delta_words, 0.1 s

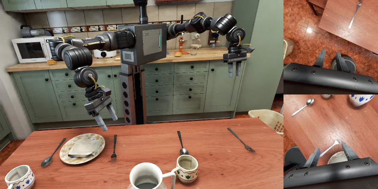R -155 377 568, 36 92 -14, -37 1 -93, 70. L 505 291 865, 8 99 -14, -98 5 -21, 33. Camera 535, -2 41 91, 100 5 0

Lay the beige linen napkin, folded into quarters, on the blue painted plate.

R left 24 down 31 away 15 tipaway 2 ccw 4 tipleft 3 close 34 L right 0
